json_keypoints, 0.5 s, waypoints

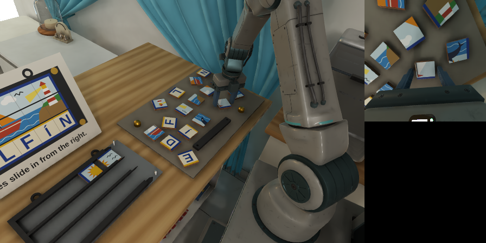R 363 -358 26, 0 0 -100, -66 -75 1, 62. Camera 189 395 626, 29 -66 -70, -87 -48 9
{"arm": {"points": [363.3, -357.3, 146.2, 390.1, -327.2, 26.0, 335.8, -388.5, 26.4]}}

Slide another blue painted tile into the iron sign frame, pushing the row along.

{"arm": {"points": [362.8, -356.7, 143.2, 382.8, -334.6, 23.1, 342.4, -380.1, 23.4]}}
